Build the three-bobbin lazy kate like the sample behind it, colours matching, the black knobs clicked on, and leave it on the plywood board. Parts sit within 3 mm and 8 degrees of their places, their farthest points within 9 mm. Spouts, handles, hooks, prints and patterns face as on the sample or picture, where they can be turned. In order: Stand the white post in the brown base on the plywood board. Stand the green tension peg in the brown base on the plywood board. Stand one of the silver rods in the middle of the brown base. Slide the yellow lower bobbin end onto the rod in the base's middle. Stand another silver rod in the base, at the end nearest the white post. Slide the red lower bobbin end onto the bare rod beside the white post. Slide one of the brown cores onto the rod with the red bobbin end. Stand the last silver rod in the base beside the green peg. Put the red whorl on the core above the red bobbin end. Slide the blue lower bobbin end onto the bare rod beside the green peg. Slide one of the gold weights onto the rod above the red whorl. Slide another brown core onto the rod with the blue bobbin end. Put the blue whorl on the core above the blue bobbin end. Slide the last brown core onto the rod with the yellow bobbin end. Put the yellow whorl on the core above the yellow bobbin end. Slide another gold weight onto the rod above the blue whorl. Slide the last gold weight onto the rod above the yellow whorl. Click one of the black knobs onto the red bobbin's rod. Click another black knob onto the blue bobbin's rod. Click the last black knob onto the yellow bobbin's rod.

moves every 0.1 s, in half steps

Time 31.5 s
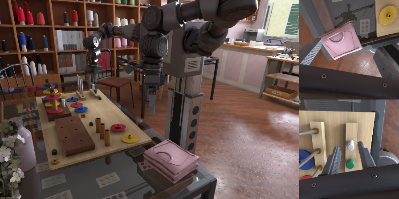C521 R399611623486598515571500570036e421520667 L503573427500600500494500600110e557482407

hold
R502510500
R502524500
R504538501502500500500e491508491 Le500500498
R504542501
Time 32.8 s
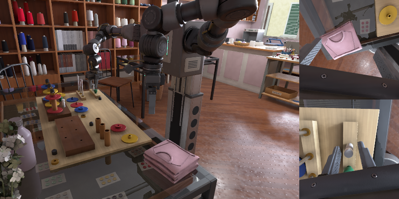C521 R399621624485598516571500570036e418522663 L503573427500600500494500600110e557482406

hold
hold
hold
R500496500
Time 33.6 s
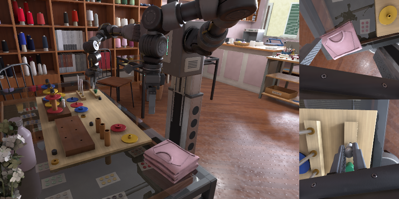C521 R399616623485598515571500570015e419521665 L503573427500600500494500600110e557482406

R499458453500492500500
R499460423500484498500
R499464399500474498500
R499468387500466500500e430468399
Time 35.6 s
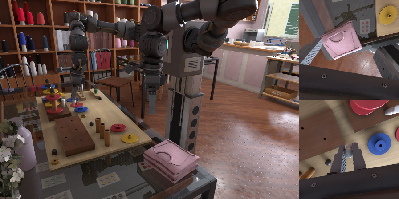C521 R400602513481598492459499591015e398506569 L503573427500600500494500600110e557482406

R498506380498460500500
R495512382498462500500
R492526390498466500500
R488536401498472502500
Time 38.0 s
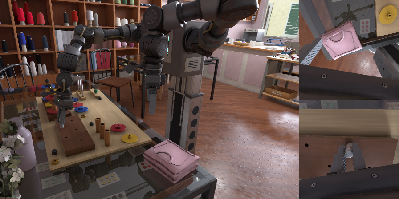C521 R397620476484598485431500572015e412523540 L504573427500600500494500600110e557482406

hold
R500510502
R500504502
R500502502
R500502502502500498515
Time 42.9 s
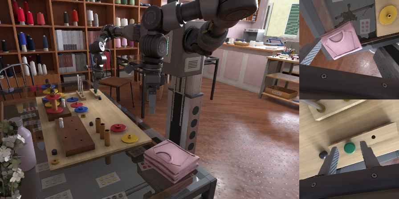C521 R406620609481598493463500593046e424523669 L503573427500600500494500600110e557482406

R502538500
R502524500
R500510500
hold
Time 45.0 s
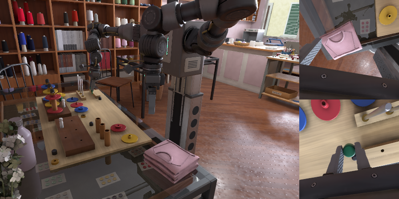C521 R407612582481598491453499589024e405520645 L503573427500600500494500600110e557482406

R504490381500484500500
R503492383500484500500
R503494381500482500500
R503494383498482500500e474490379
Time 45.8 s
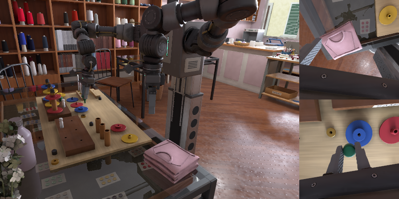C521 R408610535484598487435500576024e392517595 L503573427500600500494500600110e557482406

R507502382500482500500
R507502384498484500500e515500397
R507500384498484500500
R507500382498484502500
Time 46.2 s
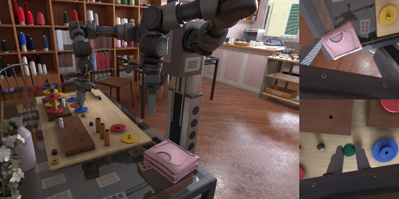C521 R409610511486598485426500567024e395517574 L503573427500600500494500600110e557482406

R507502384500482502500
R507502382500482500500
R507502382500484500500
R507504382498484500500
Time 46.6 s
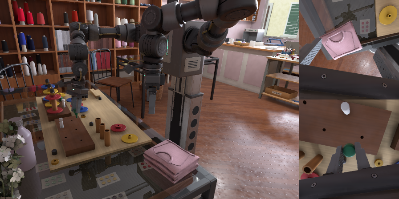C521 R411611488488598484419500558024e403519555 L503573427500600500494500600110e557482406

R505504383498484502500
R505504385498484502500
R505506387500486500500
R501508397500490500500
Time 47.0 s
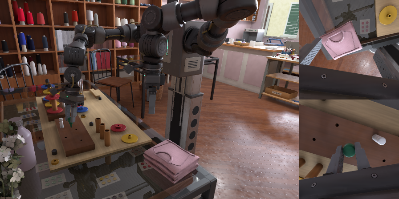C521 R412612465490598483413500549024e415521536 L503573427500600500494500600110e557482406

R498510417498494502500
R494510445498496502500
R494508473
hold
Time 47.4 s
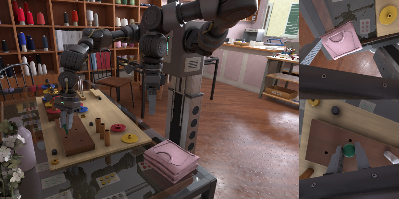C521 R411614455490598482412500547024e428525524 L503573427500600500494500600110e557482406

hold
hold
hold
R494500497
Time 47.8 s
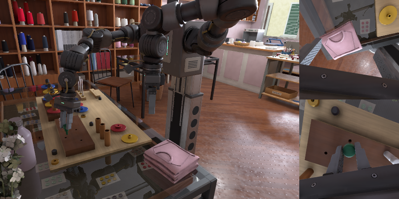C521 R411614455490598482412500547024e428525524 L503573427500600500494500600110e557482406

R491504493
R493510491
R495514493
R496516497
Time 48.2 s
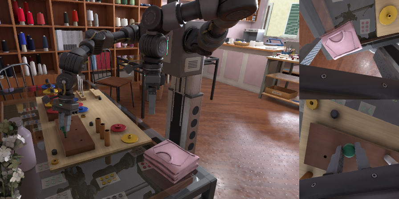C521 R410616453490598482412500547024e431527522 L503573427500600500494500600110e557482406

R498516500
R500518502
R500520502
R498524500
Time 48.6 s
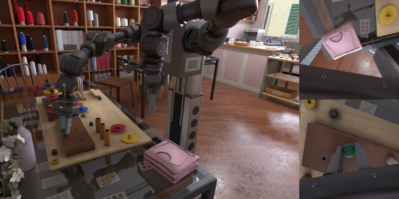C521 R410619453490598482412500547024e432530522 L503573427500600500494500600110e557482406

R498528502
R498530502
R498528502
R498520502
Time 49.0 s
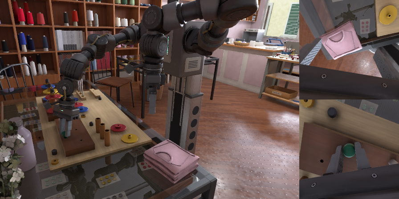C521 R410622453490598482412500547024e434532521 L504573427500600500494500600110e557482406

hold
hold
hold
R498508502
R498502502
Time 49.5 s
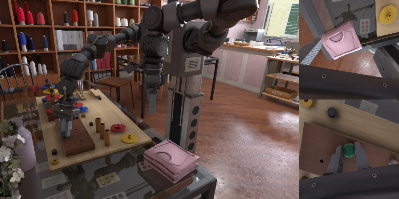C521 R410622453490598481412500547024e433532521 L503573427500600500494500600110e557482406

R498500502
R498500502502500500516
hold
hold
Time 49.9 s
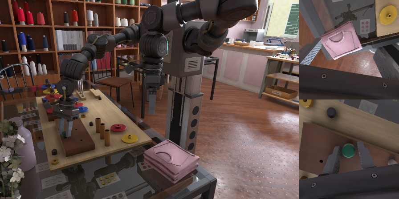C521 R410622453490598482412500547040e434532521 L503573427500600500494500600110e557482406

R500500500
R500498500
R502484502
R503468507
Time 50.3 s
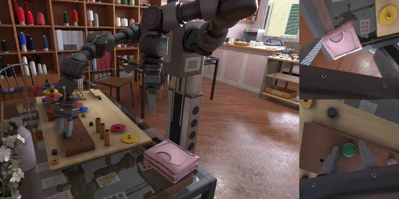C521 R410620453490598482412500547040e433531521 L503573427500600500494500600110e557482406

R502460516
R500462528500502500488
R494462552
R489462575502504498500e423454569
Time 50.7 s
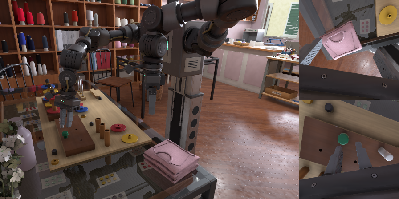C521 R409613461489598482412499548028e423524528 L503573427500600500494500600110e557482406

R484462595505506497500
R482464607505508497500
R484468611505508497500
R483468613507508495500
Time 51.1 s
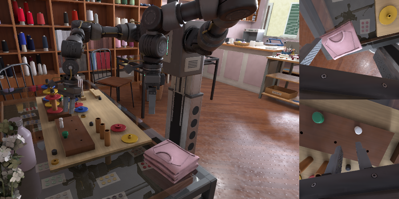C521 R406606481490598485415499552028e408516545 L503573427500600500494500600110e557482406

R482470610507508495500
R482472610507510495500
R483476615507510495500
R483478613507508495500
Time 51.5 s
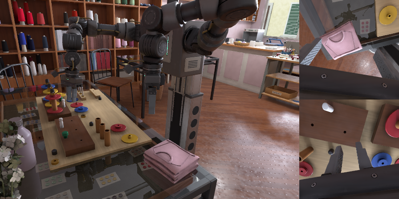C521 R403600503492599490418500558028e399512564 L503573427500600500494500600110e557482406

R483482613507508497500e471474597
R483482615507510497500e480460594
R483484613505510495500e486462595
R483484613505508495500
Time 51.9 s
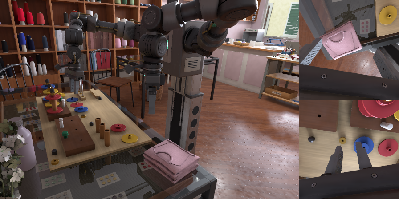C521 R399596526494600493422500563028e394505583 L503573427500600500494500600110e557482406

R483486613507508495500
R481486614507508495500
R483486615505510495500e505488604
R483486615505510497500e513474601
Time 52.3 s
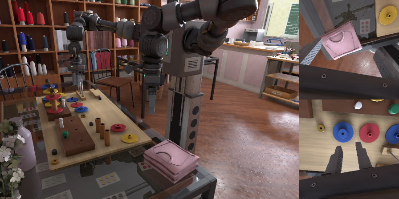C521 R396593548497600497426500567028e394503604 L503573427500600500494500600110e557482406

R483486613505508497500e518478598
R483486613505508495500e522488600
R484488611505506495500e524502599
R481490612505506497500
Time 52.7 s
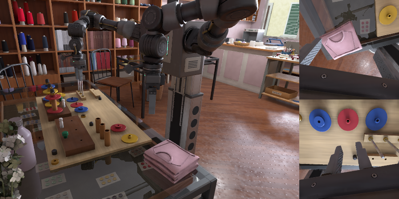C521 R392591571500600499429500571028e398500625 L503573427500600500494500600110e557482406

R482494607
R483496599
R489502575
R492506551
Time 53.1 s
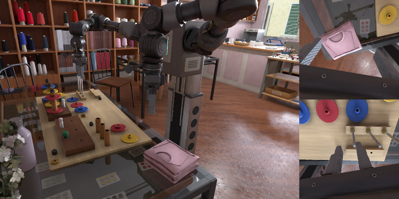C521 R390591589500600500430500572028e405504643 L503573427500600500494500600110e557482406

R496508526
hold
hold
hold
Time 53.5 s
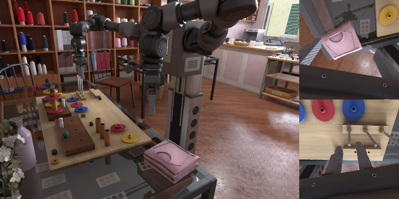C521 R389591591500600500430500572028e406506646 L503573427500600500494500600110e557482406

hold
R500516500
R500532500
R502548502500498500500
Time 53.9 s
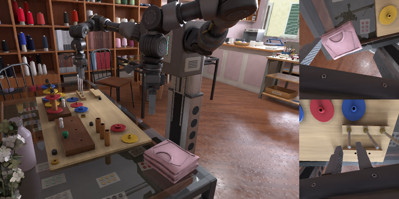C521 R389595591500600501430500572028e405507645 L503573427500600500494500600110e557482406

R502554502
R502550500
R500540500
R500522500
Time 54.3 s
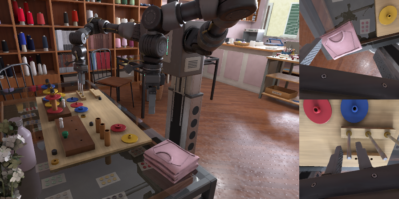C521 R389605591500600501430500571028e404511644 L503573427500600500494500600110e557482406

R500508500
hold
R500500500500500500472
hold
hold
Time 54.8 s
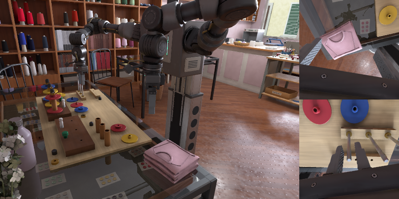C521 R389605591500600500430500571017e404511644 L503573427500600500494500600110e557482406

hold
hold
hold
R500496500e500492498 L500502502500500500460
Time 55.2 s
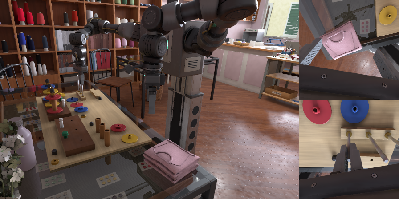C521 R389605591500600501430500571007e404511644 L503573427500600500494500600110e557482406

R500480500e503486505 L494514511500500502460
R500464498e505482507 L486530524499500504460
R503458494 L475552543498498512460
R504462486 L465570558499496520460
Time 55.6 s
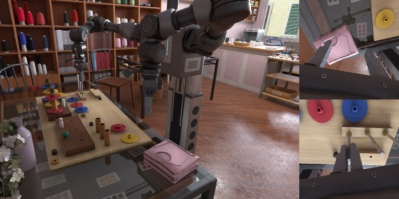C521 R390599590500600500430500571007e405508644 L500580433495600499493500600062e553485406

R510468459500500500500 L454582564498496526468
R515472429 L450586563498496528500e432560494
R520476406500498500500 L450586565498494528500
R524480392500496500500 L453586570498494528500
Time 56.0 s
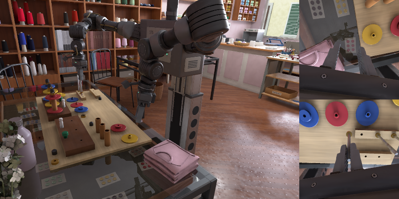C521 R393593576500600500429499570007e400503634 L490597446477597497490501599037e539497405

R527484387 L457586574498496530500
R527486385e475478385 L461584575498496530500
R527486385498496500500e483478384 L465580572498496528500
R527488385e491478383 L468578566496496526500
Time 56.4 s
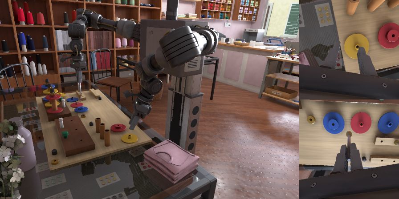C521 R398591553500600500427500569007e395499611 L482614460460591495487500599037e523517408

R527490385500496500500e495488384 L477566549497496518500
R527492385e501492385 L487548530499498510500
R529494385500498500500e509492384 L496524514
R529496385498496500500 L499510506
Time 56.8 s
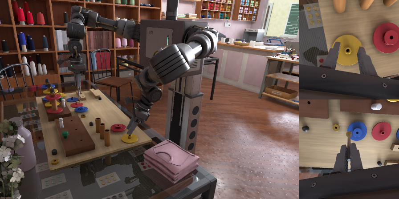C521 R403590530500600501426499567007e395497588 L480622466454588493485500599037e516531413

R529500387
R527504387498496500500
R527506387
R529506385500496500500
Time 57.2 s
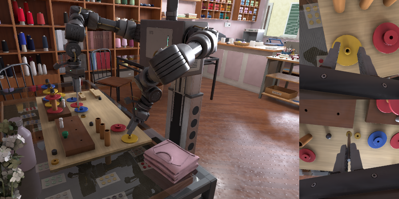C521 R409590507500600500425500566007e400498566 L479622466454588493486500599037e516531413

R529506385
R529508385500496502500
R527510389
R525512399
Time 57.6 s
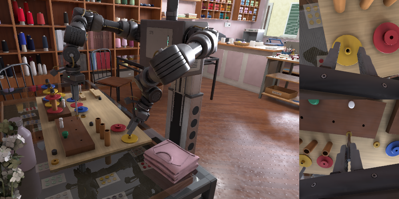C521 R414592484500600501423499564007e411501544 L480622466454588493486500599037e516531413

R518514422
R510512447
R504508474
R501504492498498500500
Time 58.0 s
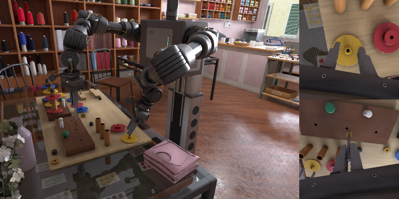C521 R417595475500600500423499564007e420505533 L480622466454588493486500599037e516531413

hold
hold
R500498500
R501500496
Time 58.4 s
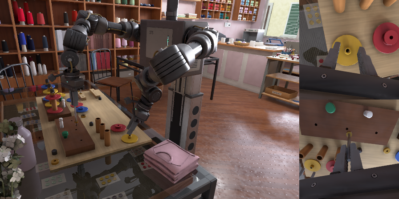C521 R416595474500600500423500563007e420505533 L480622466454588493486500599037e516531413

R499502492
R500508488500502500500
R498514490
R499518492
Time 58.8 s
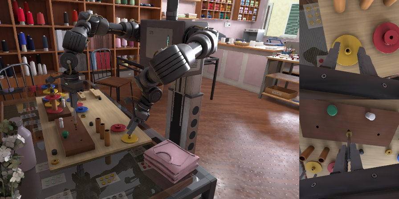C521 R416597472500600500423500564007e421507531 L480622466454588493486500599037e516531413

R501516496
R500516500
R500518502
R500520500
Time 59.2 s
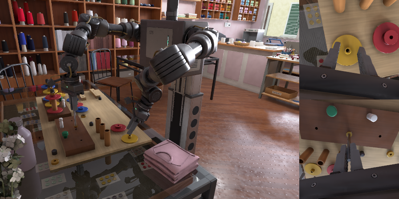C521 R416600472500600500423500564007e422509530 L480622466454588493486500599037e516531413

R500524500
R500528500
R500530500
R500526500
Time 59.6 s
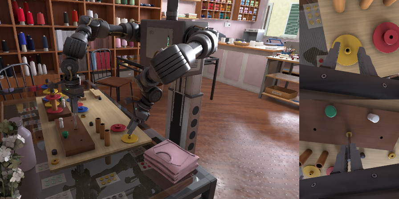C521 R416603472499600500423500564007e422511529 L480622466454588493486500599037e516531413

hold
hold
R500506502 L500516500
R500500502 L500530500
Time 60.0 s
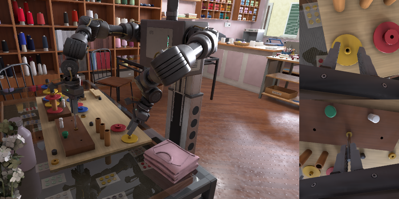C521 R416603472499600500423500564007e422512529 L480624466454589493486500599037e517532413

L500538500
R500500500 L500534500
L502524500
L502510500502500502500
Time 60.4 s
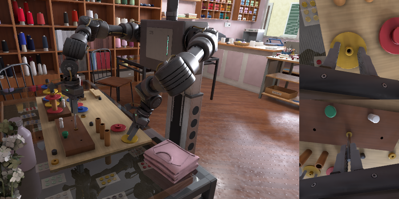C521 R416603472500600500423500564007e422512530 L480630466454588493486500599037e521540412

hold
R500500500500500498515 L498498500500500500463
hold
hold
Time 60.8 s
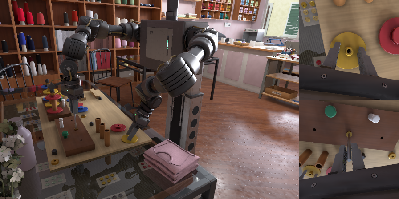C521 R416603472500600500423500564019e422512529 L480630466454588493486500599030e522540411

R500500502500500500500
hold
hold
R500496500 L500498500
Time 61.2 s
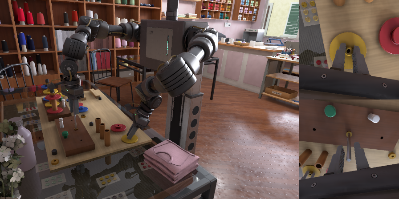C521 R416603472500600500423500564022e422512529 L480630466454588493486500599016e522540411

R500480500 L498484502
R500462500 L494466501e473462506
R500446500 L477444503e449432515
R501442504 L457430504500500500500e438410523
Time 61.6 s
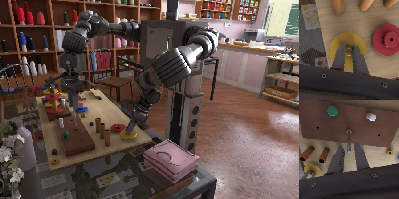C521 R416595472500600500423500564022e422507530 L477622466453588494486500599016e517533412

R495450518 L439422505
R489464535500500500506e477460533 L426418505
R478474566502502500500e455464560 L420420506
R473476589500504500500 L416424508
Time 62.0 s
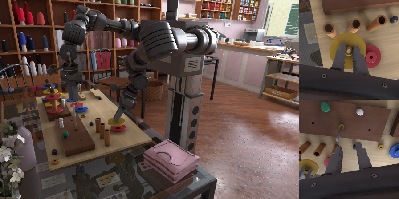C521 R413588481500600501424499565028e417500537 L462606467454588494486500599016e507514418

R468480604500506500500 L414428509
R465482612500506500500 L410430509
R465486614500506498500e450472606 L408436509
R465486612500506498500e460466605 L404444508500500502500
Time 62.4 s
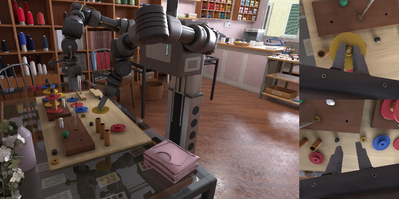C521 R406585503500600500426500568028e405495558 L444593469454589493486500599016e501503424

R469488613502506498500e466474604 L402452508
R471492615502506500500e470484607 L398462507
R471496615500506500500e474494609 L398476509
R471500615500508500500e480496610 L402488508
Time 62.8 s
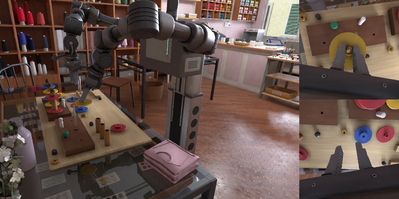C521 R400583526500600500429500571028e398491580 L424586470454588494486500599016e494499433

R473502615500508500500 L422502505
R475506616502506500500 L447508502
R475506616502506500500 L476508500
R473506613502506500500
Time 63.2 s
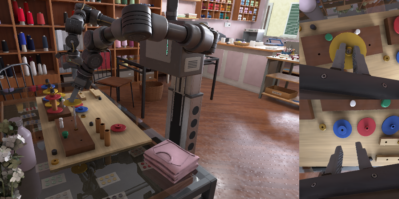C521 R395585549500600500433500574028e396492603 L414587471453588493486500599016e489501438

R475506614500506498500
R473506613500506500500e518512610
R473506613500508500500
R473508613502508500500
